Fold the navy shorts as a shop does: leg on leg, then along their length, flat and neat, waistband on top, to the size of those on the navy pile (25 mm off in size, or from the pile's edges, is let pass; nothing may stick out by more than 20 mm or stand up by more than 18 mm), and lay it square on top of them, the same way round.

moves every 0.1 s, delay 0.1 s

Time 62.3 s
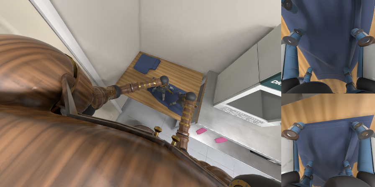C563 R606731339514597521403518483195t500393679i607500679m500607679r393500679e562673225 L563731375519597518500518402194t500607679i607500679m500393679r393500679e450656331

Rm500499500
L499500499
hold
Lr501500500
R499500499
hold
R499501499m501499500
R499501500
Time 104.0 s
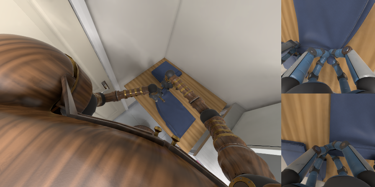C564 R575726382519597513402518508000t500497678i512499675m499515675r488501675e606642279 L544725355529593522496524403008t500515675i508501670m504488673r487499673e422659316

R489497514 L487498513
R488497514 L486498513
R489496515 L486498514
R489496514 L487498513
R489497514 L487498513
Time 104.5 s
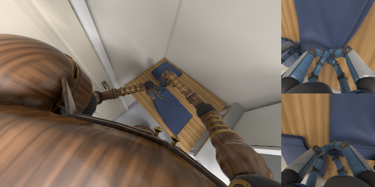C564 R568725390519597512402518508000t500497678i512499675m499515675r488501675e599637289 L538724364529593522496524403008t500515674i508501670m504488673r487499673e417656318

R490496513 L488498512
R491496511 L489497510
R494496509 L491497508
R496496506 L494497506
R500492501 L498493500
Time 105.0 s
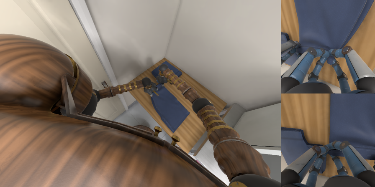C564 R563724396519597513402518509000t500497678i512499675m499515675r488501675e594634294 L532724370529593522496524403008t500515674i508501670m504488673r487499673e413654320

R504487497 L502488495
R507484494 L504486493
R508484492e512498497 L505485491
R508483491e513497497 L506484490
R508482491 L507483490
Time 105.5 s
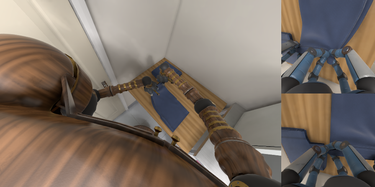C564 R565718394519597513402518508000t500497678i512499675m499515675r488501675e600634292 L534717367529593522496524403008t500515674i508501670m504488673r487499673e414654320

R510482490 L508483489
R511482489 L508483487
R511482488 L509482486e510501506
R512482487 L510482485
R513482486 L511483484
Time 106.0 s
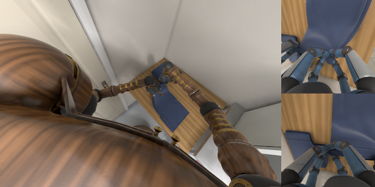C564 R569709388519597513402518508000t500497678i512499675m499515675r488501675e606635287 L538709362529593522497524403008t500515674i508501670m504488673r487499673e417655321

R514482485 L512483484
R514482484 L513483482
R515483483 L513483482
R516484482 L514485481
R517485482 L515486480
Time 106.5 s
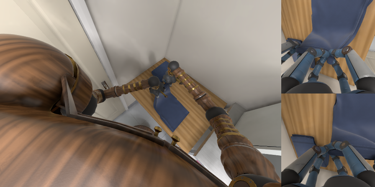C564 R576699379518597514402517509000t500497678i512499675m499515675r488501675e615637278 L546699353529593522496524403008t500515674i508501670m504488673r487499673e426658321

R517486481 L515487480
R518488480e515499485 L515488479
R518489480500500501500 L516489478501500501500
R518488480501500501500 L516489478502500502500
R518489479502501502500t500526479i468501476 L517490477502500502500e527504501
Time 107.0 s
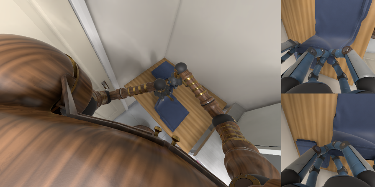C564 R584694370518597514402517508000t500497678i512499675m499515675r488501675e621639269 L553694344529593522496524403008t500515674i508501670m504488673r487499673e435660320

R519491479502501502500 L517491477502500502500
R519493478502500502500 L517493477503500502500
R519494478503500503500 L517495476503500502500
R519495478503501503500 L517496476503500503500
R519497477502501502500 L517498476503500503500
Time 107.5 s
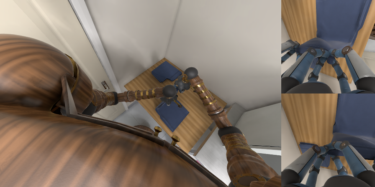C564 R593690359513597519401512509000t500497678i512499675m499515675r488500675e627643253 L563689332525593526495528404008t500515674i508501670m504488673r487499673e449662319

R520499478502500502500 L517500476503500502500e526500499
R519501478503500503500 L517501476503500502500e526498500
R518502479503501503500 L516502477503500502500e526498499
R518503478503500502500 L516504477503500502500e525498498
R518505479503500502500 L516506478503500502500e524498498
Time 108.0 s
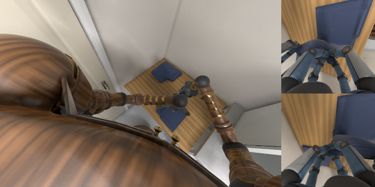C563 R603690347508597525401506510000t500497678i512499675m499515675r488500675e628648234 L573690321520593532494533406008t500515674i508501670m504488673r487499673e464662318

R518507479502501502500 L515507478503500502500e524497498
R516508480502500503500 L514508479502500502500e522497498
R516510481503500503500 L514510480502501502500
R516511481503501502500 L513512480503501502500
R515512482503500502500 L512512480503500502500
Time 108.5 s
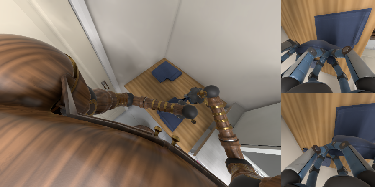C563 R612695336504595530400501510000t500497678i512499675m499515675r488500675e627650215 L582695310516592536492538408008t500515674i508501670m504488673r487499673e477661317

R514513483502500503500 L512513482502500501500
R514513484502500503500 L512514482502500501500
R512514485503500502500 L510515484502500502500e519495497
R511515485503501502500 L509516484502501502500
R511516486502501502500 L509516485502501501500
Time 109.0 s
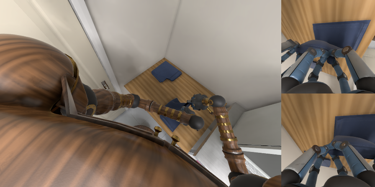C563 R620703327499593536401495510000t500497678i512499675m499515675r488500675e623651197 L590703301511590542490543410008t500515674i508501670m504488673r487499673e489658314

R511517487502500502500 L508516486502500501500
R509517488503500502500 L507517488502500502500
R508517489503500502500e505491484 L506518488502500502500
R508516490502500502500e515485487 L505517489501500501500
R507516491502500502500e518482489 L505517490501501501500
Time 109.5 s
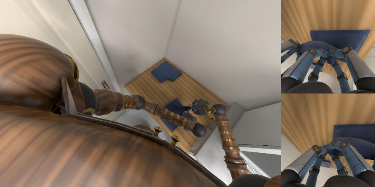C563 R625713321495591540401491509000t500497678i512499675m499515675r488500675e625647188 L595713294508588546489547412007t500515674i508501670m504488673r487499673e497657310

R506516492503500503500e517483491 L504517491502501502500
R506515493e509489492 L503516492
R506515493502501502500e502495494 L502515493501500501500
R504515495503501502500e507492495 L502515493501500501500r529501479
R503514495e513488498 L501515494501500501500
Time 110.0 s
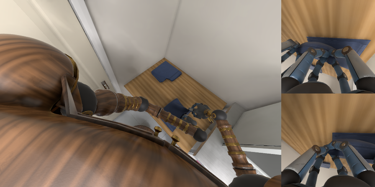C563 R628723317492589544401486510000t500497678i512499675m499515675r488500675e630641183 L597723291505587549487549414007t500515674i508501670m504488673r487499673e502656306

R503513496502500501500e509492499 L501514495501500501500
R503513496502500502500e502498499 L500513495501500501500
R502512496 L500513495501500501500
R502510497501500501500 L499511496501500501500
R501508499502500501500 L499509498
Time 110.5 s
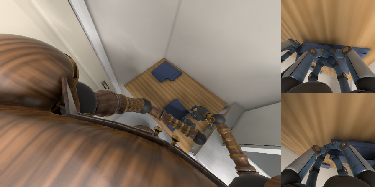C563 R629730315490588546402484509000t500497678i512499675m499515675r488500675e631639182 L598730289503586551486551415007t500515674i508501670m504488673r487499673e505655303

R501505499 L499506498
R500501500 L498502498500500500500
hold
hold
R499494502 L497495501
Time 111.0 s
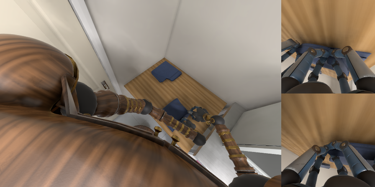C563 R629732315489587548402482508000t500497678i512499675m499515675r488500675e631640182 L599732288503585552486552416007t500515674i508501670m504488673r487499673e507654302

R498489503 L496491502
R498487503 L496488502
R498486504500499500500 L496487502e502497506
R498485504 L497486502
R498484504 L497485502500499500500
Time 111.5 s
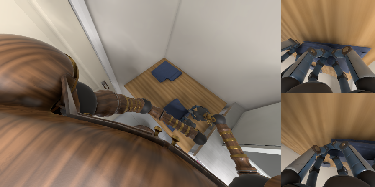C563 R628727316488587548402483508000t500497678i512499675m499515675r488500675e632638182 L598727290503586552486552416007t500515674i508501670m504488673r487499673e505654305

R498484504 L497484502
R498484504e503498503 L497485502
R499484504500499500500e504498504 L497485502500499501500
R499484504 L498485502
R499484505500499500500 L500485501500498500500
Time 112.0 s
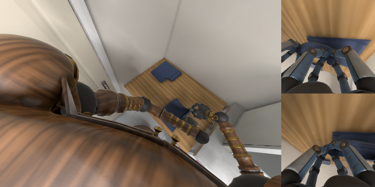C563 R628720318488587548402482507000t500497678i512499675m499515675r488500675e634637183 L597720291502586551487551415007t500515674i508501670m504488673r487499673e505654306

R500484505500498500500 L500485501
R500485505 L500486501500498500500
R500486505500499500500 L500487502
R500488504500498500500 L500489501500498501500
R502492503500498500500 L501493501
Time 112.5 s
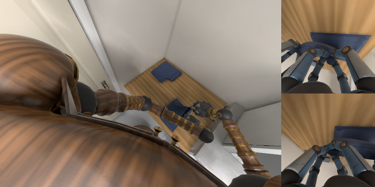C563 R627712321486587547402482504000t500497678i512499675m499515675r488500675e638634185 L598712293501586551489551415007t500515674i508501670m504488673r487499673e507652308

R504498501500498500500 L503499499501498500500
R506503499 L505504496501497500500
R508508496501499500500 L507509492500498500500e514493494
R509512494501498500500 L509512490499498500500
R509514493500498500500 L509514490
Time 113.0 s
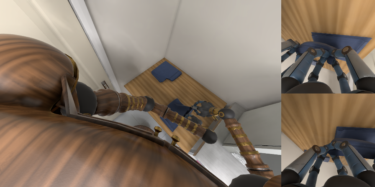C563 R630714320485587547402482500000t500497678i512499675m499515675r488500675e639632184 L602714291498585552492552415007t500515674i508501670m504488673r487499674e513650305

R509514493 L508515490500499500500
R507514494500499500500 L505515492500499499500
R504513496 L502514493
R503513497 L501514494
R502513497 L500514495
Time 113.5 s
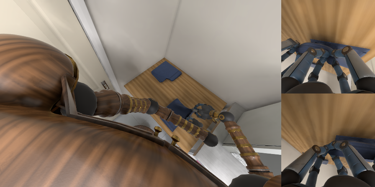C563 R634722317483587546402482498000t500497678i512499675m499515675r488500675e638632184 L606722288497585552494552415007t500515674i508501670m504488673r487499674e516649300

R502513497 L500514496
R502513498 L500513496
R501512499 L500513496
R501511499 L499512498
R501510499e496505503 L498511498
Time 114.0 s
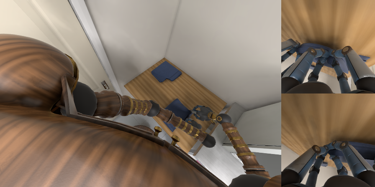C563 R635730316483587547402482498000t500497678i512499675m499515675r488500675e637634185 L607729286498585552494552415007t500515674i508501670m504488673r487499674e518649297

R500508500 L498509498
R500504500 L498505498
hold
hold
hold
R500498501499500499500t500526480i469501477m501468477 L497500499499500500500
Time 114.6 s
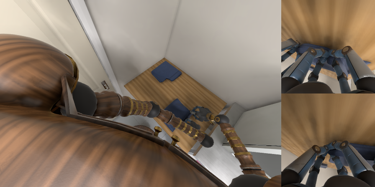C563 R635734315483587546402482498000t500497678i512499675m499515675r488500675e636636186 L607733286498585552494552415007t500515674i508501670m504488673r487499674e518649295

R500498501498500498500t500517486i476501484m501475484r525500483 L497499499498500499500
R500498501498500498500t500497498i492501497m501490497r508500496
R500497500498500498500t500489501i501502504m501499503r498500503 L498500499498500499500
Rt500485502i506503504m501504504r494501504 L498499498498500499500m496527480
R500498500499501498500t500491501i504505503r496502502 L498498499498499498500t500483490i481499487m496524483r526501482
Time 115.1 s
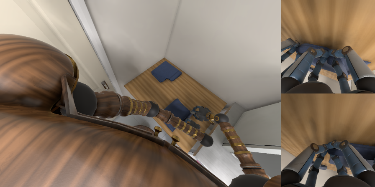C563 R635733315485589544401485498004t500491678i515496677m500514677r486498677e637636187 L607733286499587550495550413007t500515674i508501670m504488673r487499674e516650296

R500498500498501498500t500492501i507504501m499506501r494501501 Lt500486492i486499490m496520487r522501486
R499498500498500498500t500498500i504503501m499503500r498500500 L499499499498500499500t500488493i488499492m496518489r520501488
R499498499498500498500t500495500i508501500m499507500r494500500 L499499498498500499500t500493495i494499496m496512493r513501492e501499504
R499499499498500498500t500499500i501499500m499503500r498500500 L499499499498500498500t500502501i507498504m496498501r500501500e500499504
R500499499498500498500t500494500i505498499m499508499r493500500 L500499499t500511503i518498507m496487505r488501504
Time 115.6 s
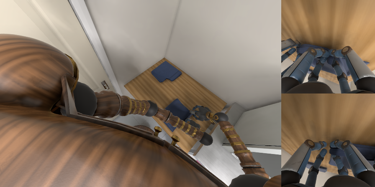C563 R636733315489590541401488499024t500479679i522502680m501523680r480500679e637636188 L607733285501588547497547412008t500515675i508502671m504488674r486499674e515650298

R500499499498500499500t500498500i501499499m499504499r497500500 L499499498498500499500t500509503i518498508m496487505r489501504
R499499498498500499500t500493500i506499499m500507499r493500500 L499499498498500498500t500513503i517499505m497482505r484501504
R499499498498500498500t500498500i502500500m501500500r497500500 L500499499t500504501i506500502m499488503r489501503
R499498499498500498500t500493500i507500500m500504500r493500500 L499499499499500499500t500506500i507500500m499485501r486501501
R500499498498500498500t500497499i503500500m500500501r497500500 L500499499498500498500t500501500i502500500m500491501r492502501
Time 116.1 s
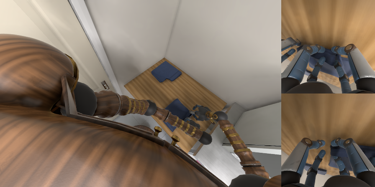C563 R636733314491592537400491500039t500472679i528500679m500530679r472500679e638635189 L608733285504590544498544410041t500529679i529500679m499469680r469499680e513651299

R501499498498500498500t500493500i507500500m500506500r493500500 L500499498498500498500t500506500i507500500m500489500r489502500
R500499498498500498500t500498500i503500500m500502500r497500500 L500499498498500498500t500503500i504500500m500494500r494502500
R500499498498500498500t500493500i507500500m500507500r493500500 L500499498t500507500i507500500m501496499r491501499
R500499498498500498500t500498500i503500500m500503500r497500500 L500499498499500499500t500504500i504500500m501502499r495501499
R501498498498500498500t500495500i506500500m500505500r494500500 L500499497498500498500t500505500i505500500m501501500r494501500
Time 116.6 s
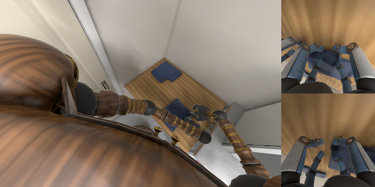C563 R637733313495594534400494500053t500464679i536500679m500536679r464500679e639635190 L609733284506591541499541409059t500537679i536500679m500458679r458500679e511652299

R501498497498500498500t500498500i503500500m500502500r497500500 L501499497497500498500t500504500i504500500r495501500
R502498496497500498500t500496500i504500500m500504500r496500500 L502499496497500498500m500499500r496500500
R503499495497500497500m500502500 L503498495498500497500t500503500i503500500m500498500r497500500
R503499494497500497500t500497500i503500500m500503500r497500500 L503498494498500497500
R503498493497500498500t500497500i503500500m500502500r497500500 L503499493497500498500t500503500i503500500m500497500
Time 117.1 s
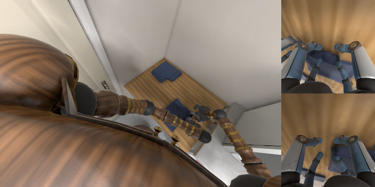C563 R639733311499596529400498500062t500459679i541500679m500541679r459500679e641633191 L611733281510592537501537407064t500542679i541500679m500458679r453500678e510653299

R504498494497500498500t500497500i503500500m500503500r497500500 L504499493497500498500t500502500r499501501
R504498494497500497500i503500500r497500500 L504498494498500498500t500502500i503500500m500497500
R504498494497500497500t500498500m500502500 L504498494498500498500
R504497493498500498500t500498500i503500500m500503500r497500500 L504497494497500497500t500502500i503500500m500497500
R504495493498500498500t500498500 L504495493i502500500
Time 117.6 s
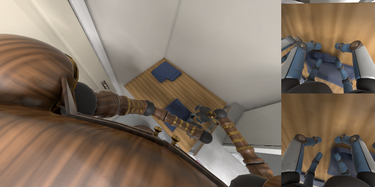C563 R642732308503597524400503500070t500455679i545500679m500544679r455500679e642631191 L614732278513594533502533406070t500545679i545500679m500455679r452500679e510653299

R504492493497500498500t500498500i502500500m500503500r498500500 L503492493498500498500t500502500i502500500m500497500r499500500
R503490494497500498500t500498500 L503490494498500498500m500498500r501500500
R502489496498500498500i502500500r498500500 L502490496498500498500t500502500i501500500r500499500
R501488498498500498500t500499500 L501488498498500498500t500501500i501500500m500499500e502498505
R500486499i501500500r499500500 L499486499
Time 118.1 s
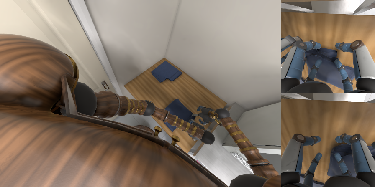C563 R645728305506598520400506500076t500453679i547500679m500548679r453500679e644629191 L616728275517594529503529404075t500547679i547500679m500453679r452500679e510653299

R498483500499500499500 L499483500499500499500
R498481500499500499500t500499500i501500500m500501500r499500500e504496501 L498481501t500501500i501500500m500499500
R498478501499500499500e505494502 L497479501499500499500
R498478501499500499500e506493503 L497479501
R497486501e504495503 L498486501
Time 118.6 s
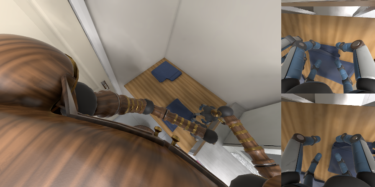C563 R645717305508598518400508500078t500451679i549500679m500548679r451500679e647625191 L616718275519595527503526404078t500549679i548500679m500451679r452500679e509653302

Re501499503
R499499500
hold
hold
hold
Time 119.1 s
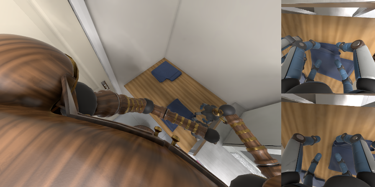C563 R644716305508598518400508500078t500451679i549500679m500549679r451500679e648624191 L616716275519595527503527404078t500549679i549500679m500451679r452500679e509653302

R497499500 L498499500
R497498501 L497499500
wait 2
L499499500
hold
B501502505
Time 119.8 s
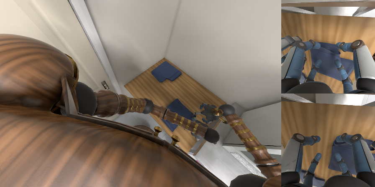C563 R644715305508598518400508500078t500451679i549500679m500549679r451500679e648624192 L616716276519594527503527404078t500549679i549500679m500451679r452500679e509653303

B503507518
B506513535
R496499502499500499500 B509519550
B510522558
B510523559
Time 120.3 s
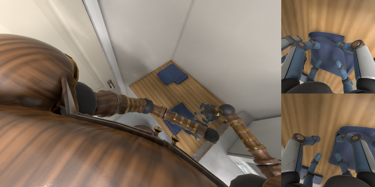C563 R643716306508598518400509500078t500451679i549500679m500549679r451500679e647625198 L615716277519594527503527404078t500549679i549500679m500451679r452500679e505653305

B509521554
B507516543
B504509526
hold
hold
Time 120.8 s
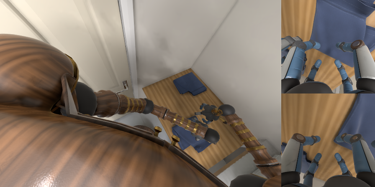C564 R645715304509598517400509500078t500451679i549500679m500549679r451500679e649624190 L617715274519595526503526404078t500549679i549500679m500451679r452500679e510653301

hold
hold
hold
hold
hold
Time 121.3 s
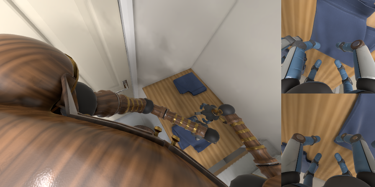C563 R644716305509598517400509500078t500451679i549500679m500549679r451500679e647624192 L616716276519595527503527404078t500549679i549500679m500451679r452500679e508653303

hold
hold
hold
R498500499500502499500t500499500i501500500m500501500r499500500 L492500501500502499500t500501500i501500500m500499500r498500500
R497501499500504498500t500497500i502500500m500503500r498500500 L485501503499504499500t500502500i503500500m500498500r497500500
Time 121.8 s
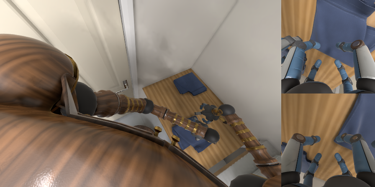C563 R644716305509598517400509500078t500451679i549500679m500549679r451500679e647625192 L615716276519594527503527404078t500549679i549500679m500451679r452500679e507654303

R496501498500505497500i502500500r498500500 L481502504499505499500t500502500m500498500
R496502497501505496500i502500500r498500500 L479503504499505499500t500502500m500498500
R497503496501506496500t500498500i503500500m500502500r497500500 L479504503499506498500t500503500i502500500m500497500r497500500
R497504496500507496500t500498500m500502500 L479505503500506498500t500502500i502500500
R497505497500507496500t500497500i503500500m500503500r497500500 L478505504500507499500t500503500i503500500m500496500r496500500e472511499
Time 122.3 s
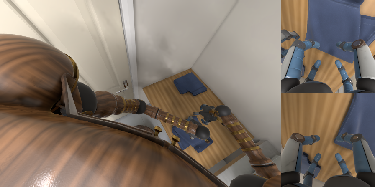C563 R644717304516597517401514509084t500448679i552500679m500552679r448500679e645628191 L607717277524594523494524403084t500552679i552500679m500448679r448500679e495660303

R496506498500507495500 L478506504499507499500m500498500r498500500e471511498
R496506497500508495500t500496500i504500500m500504500r496500500 L481507504499507498500t500504500i504500500m500496500r496500500e471511494
R495507498500508495500t500498500i502500500m500502500r498500500 L482508503499508498500t500502500i502500500m500498500r498500500
R497507498500508495500t500496500i504500500m500505500r496500500 L484508503499508499500t500504500i505500500m500496500r496500500
R496508499501508495500t500498500i502500500m500502500r498500500 L488508501499508499500t500502500i502500500m500498500r498500500
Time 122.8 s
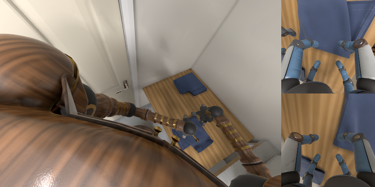C563 R643721302526596514405522524093t500443679i556500679m500556679r444500679e640634192 L597721279530594517481523405093t500557679i556500679m500444679r444500679e477667299

R497509498500507496500t500497500i503500500m500503500r496500500 L492509501499506499500t500503500i504500500m500497500r497500500
R497509499500504497500 L494509501499504499500i502500500
R497509500500502498500i502500500r498500500 L496509501500502499500
R497510500 L497510500500501499500
R497510500500501499500 L496510501500501500500
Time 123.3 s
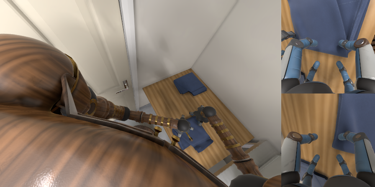C563 R642727302533594511410528534100t500440679i560500679m500559679r440500679e636639194 L593726280534593512472522407100t500560679i560500679m500441679r440500679e467670293

R497509500 L496510500
R497509500 L497510500e499500502
R498509500500501499500 L498509500
R498508500 L498508500500501499500
R498506500 L497507499
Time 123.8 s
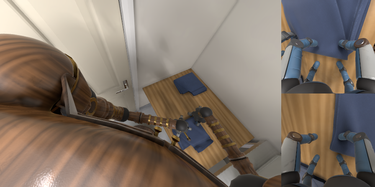C563 R641732302534593511411529535100t500440679i560500679m500559679r440500679e635641195 L593732280534593511471522407100t500560679i560500679m500440679r440500679e466670292

R498503500 L498504500
R499502500501500500500
Ri502503501m500502500 Lt500503501r499501500
hold
Rt500501500i501503501m501499500r501500500 Lt500501501i498500500m500501500r501501500
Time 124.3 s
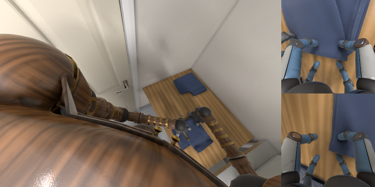C563 R641733302534593510411529535099t500440679i559498678m500559679r440500679e635642196 L593733280535593510471521407098t500558678i560500679m500440679r441499679e466671292

R499502500t500504499i496502500m501494499r506500499 L498503500
R498502499500500499500t500509498i489502498m500487497r513500497 L498503499t500498501i497500500m500503500r503501500
R498502499t500516496i478502495m500477494r523500494 L498503499500500500500t500498500i495500499m500505499r505501499
R498502499t500517496i476502494m500477493r523500493 L498503499t500492498i487500497m500513497r513501497
R498500498t500496502i506502503m500508503r493500503 L498503499t500485496i477500494m500523494r523501494
